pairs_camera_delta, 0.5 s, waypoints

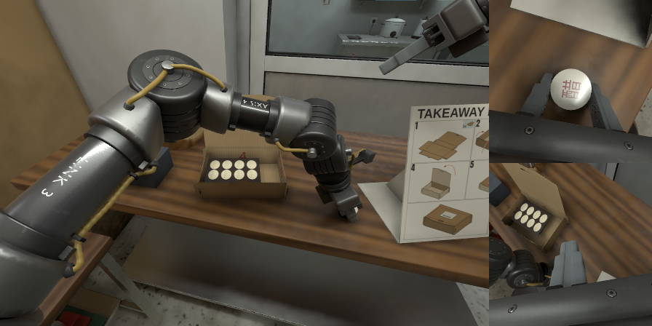R 269 -181 386, -46 27 85, 72 -44 53, 0. L 260 117 528, 49 63 59, 12 63 -77, 47. Base. Head 7 39. Camera 442, 0 -77 -63

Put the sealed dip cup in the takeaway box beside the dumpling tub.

R: position x=+0 y=+0 z=+0 | L: position x=+0 y=-22 z=-19 rotation rx=+0.1 ry=+0.0 rz=+0.0 grip=-10 | base forward=+0 left=+0 turn_left=+0.0
